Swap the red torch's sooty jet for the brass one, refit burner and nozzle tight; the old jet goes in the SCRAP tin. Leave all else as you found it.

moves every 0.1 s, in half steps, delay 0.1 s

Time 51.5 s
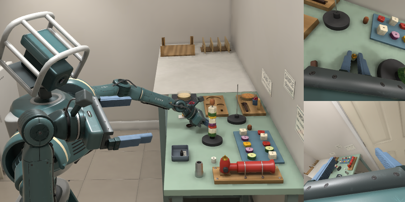C522 R489589439587518545537535414110e432653408 L566717677580560504505500400014e455653660

hold
hold
L500486500
L494474500
L466476492500504500500
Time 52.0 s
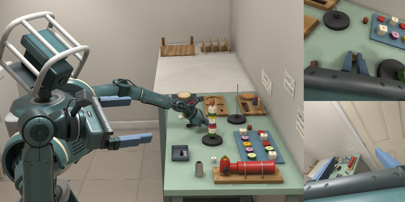C522 R489589439587518545537535414110e432653408 L566715677580560504504500400013e455652661

L435482477500510500500
L422482456500512500500
L425478434500514500500
L438476415500514500500
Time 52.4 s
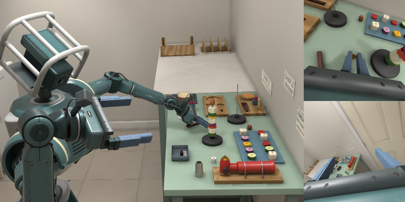C522 R489589439587518545538535414110e432653408 L554711672580560500499501400013e443644667

L452476404500514500500
L467474397500514500500
L477472393499514501500
L487472388499514501500
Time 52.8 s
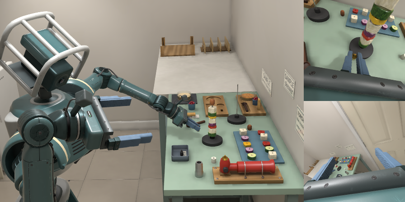C522 R489589439587518545538535414110e432653408 L544705652579560491489501401013e433641671

L496474388500514500500
L501474388500514500500
L506474390499514499500e542502489
L511476390499514499500
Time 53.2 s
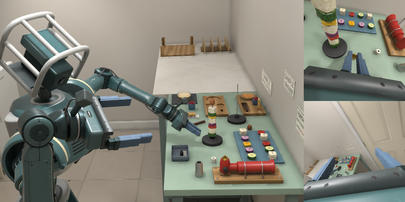C522 R489589439587518545537535414110e432653408 L542699628578561483479500402013e436641670

L518474391500514500500
L521478391500514500500
L525478393500514500500
L530480394500514500500
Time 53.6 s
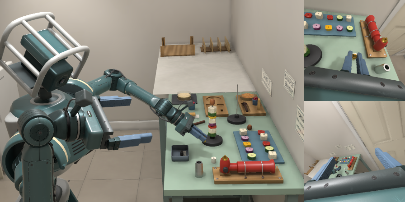C522 R489589439587518545537535414110e432653408 L546694604576560475468500405013e448643665

L537480395500514500500e575500453
L541486405500514500500
L547488419500512500500
L541492442499510499500
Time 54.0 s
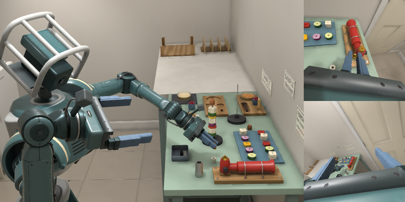C522 R489589439587518545537535414110e432653408 L554690581573560467458500409013e465644655

L533496465499506499500
L518500484
hold
L500500500
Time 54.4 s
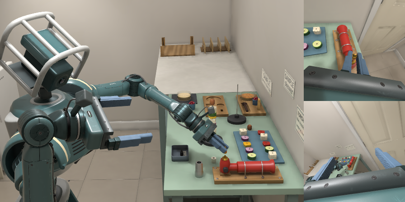C522 R489589439587518545537535414110e432653408 L561689572571560463454500411013e472644648

hold
hold
L499504501
L499508501
L500510500
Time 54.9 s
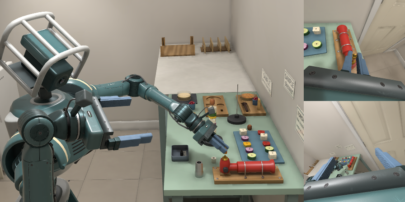C522 R489589439587518545537535414110e432653408 L561689573571560463454500411013e472644648

L500510500
L500512500
L500512500
L500510500
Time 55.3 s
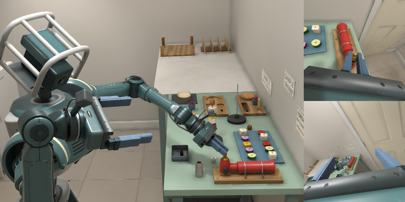C522 R489589439587518545537535414110e432653408 L561692573571560463454500411013e472646648

L500510500
L500512500
L500510500
hold
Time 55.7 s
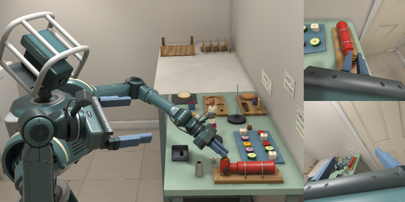C522 R489589439587518545538535414110e432653408 L561694572571560463454500411013e472647648

hold
L500502500501500501514
hold
L501498499
hold
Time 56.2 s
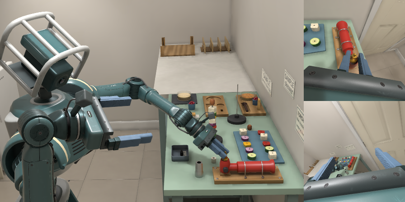C522 R489589439587518545537535414110e432653408 L561694572571560463454500411026e472647648

hold
hold
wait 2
L500474500e501480501
L499450501499500501511e499468507
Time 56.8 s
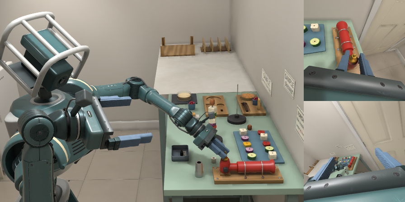C522 R489589439587518545537535414110e432653408 L561694572571560463454500411027e472647648

L497444511500498503500e493466513
L493456524503494503500
L490490547501492501500
L484532566500490503500
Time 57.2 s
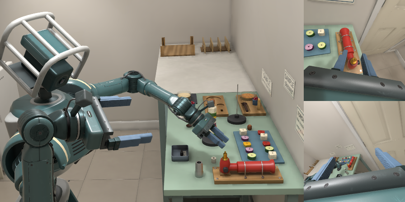C522 R489589439587518545537535414110e432653408 L560683576571561466457500410038e471640650

L483562576501490504500
L483576574501488504500
L486582568503488506500
L487578561501490504500e479518513
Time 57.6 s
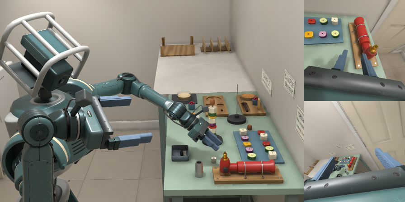C522 R489589439587518545538535414110e432653408 L556697592572564472464500407038e463644656

L490562544501492501500
L493544530501494501500
L496524513501496501500
L499508504
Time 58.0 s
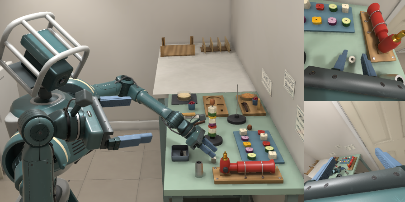C522 R489589439587518545537535414110e432653408 L554709601572565477470500405038e459648658

hold
hold
L501512499
L501524499
L501528499
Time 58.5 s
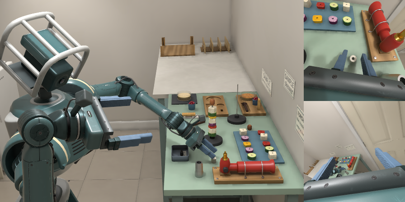C522 R489589439587518545538535414110e432653408 L554710601572565477470500405038e459649658

L501524499
L500518500
L501510501500500500476
L500506500
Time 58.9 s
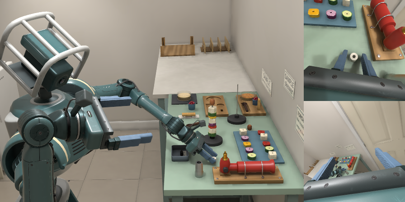C522 R489589439587518545537535414110e432653408 L554716601572565477470500405038e460652657

L499506499
hold
hold
L500488500
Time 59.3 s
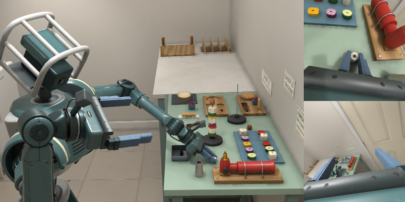C522 R489589439587518545537535414110e432653408 L554716601572565477470500405019e460652657

L500470500500500500494
L501444493500500500500e503468506
L504426484
L508416466
